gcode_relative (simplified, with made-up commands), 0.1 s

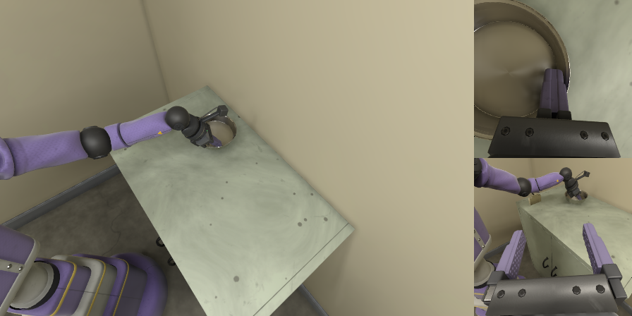R 340 -105 284, -9 99 -7, 99 10 13, 68. L 453 458 40, 54 22 -81, 36 -93 0, 0. Camera 547 8 664, -3 54 -84, 99 12 4

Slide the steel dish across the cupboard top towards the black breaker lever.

T1 G91 G1 X0.0 Y-0.5 Z0.0
T2 G91 G1 X4.2 Y-14.2 Z0.7 A-0.4 B-0.1 C-1.1 S0.1
